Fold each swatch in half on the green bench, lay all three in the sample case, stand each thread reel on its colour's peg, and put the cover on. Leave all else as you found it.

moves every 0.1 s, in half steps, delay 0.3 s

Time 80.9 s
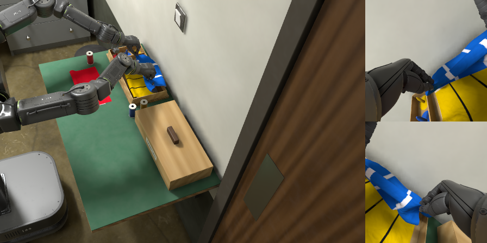C551 R502813560527596512587471540000t512532605i519541605m505541605r491536547l482535543e446761474 L483813600526596511413528460000t513469606i522461605m504461605r491464547l482465542e380755603

R470530485 L470528487
hold
L494502496
hold
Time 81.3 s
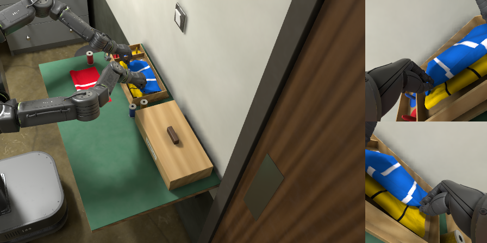C551 R491825555520598509589478541000t512532605i519541605m505541605r491536547l482535543e447764469 L472825596520598509411522459000t513469606i522461605m504461605r491464547l482465542e377758607

hold
hold
hold
R498498496 L499498498
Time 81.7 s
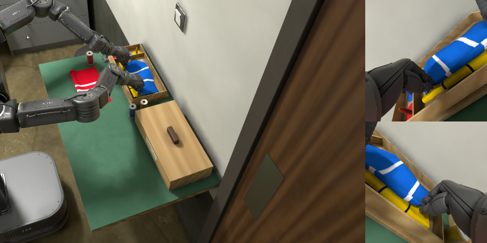C551 R490826554520598508589479541000t512532605i519541605m505541605r491536547l482535543e447764469 L471826595519598508411521459000t513469606i522461605m504461605r491464547l482465542e376758607

L500498496
hold
R498500496 L498498496
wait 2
R504474500 L504474500
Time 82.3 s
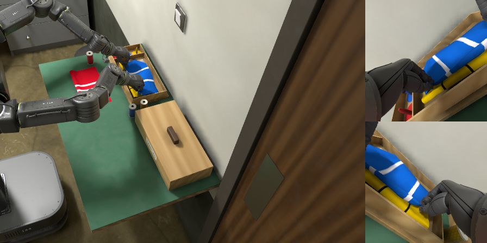C551 R490826554520598508589479541000t512532605i519541605m505541605r491536547l482535543e447764469 L471826595519598508411521459000t513469606i522461605m504461605r491464547l482465542e377758607

R512448503 L510448504
R521414508502502499500 L518414507501500497500
R526392511503500497500 L524392511503502497500e502454490
R537382517504500494500 L535382516504502494500e508450483
R546386522505500491500 L545384520505500491500e517458478
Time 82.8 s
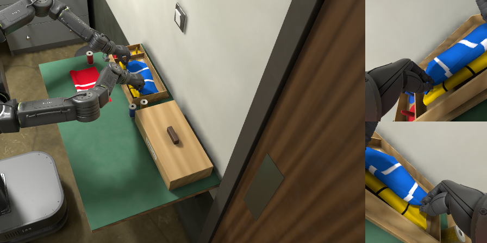C551 R491821554519598508589479541000t512532605i519541605m505541605r491536547l482535543e447761469 L473821595519598508411521459000t513469606i522461605m504461605r491464547l482465542e376755607

R559400527505500491500 L558398525506500489500e529472470
R568418532506500489500 L568418532505500487500e537486465
R572452532507500486500 L571452533507500486500
R565488529507500486500 L565486529507500486500
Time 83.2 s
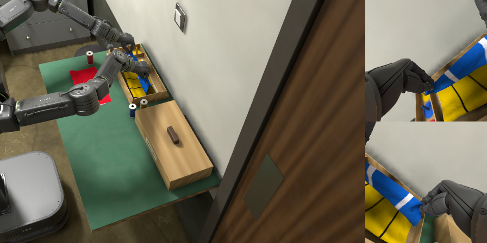C551 R497804557522597510588476540000t512532605i519541605m505541605r491536547l482535543e446755470 L478804598522597510411524460000t513469606i522461605m504461605r491464547l482465542e377748605

R534532514 L535532516505500491500
R499566498501500497500 L502566499501500497500
R470582485499502503500 L470582487499500503500
R452582475498500505500 L451582477498500505500e485526521
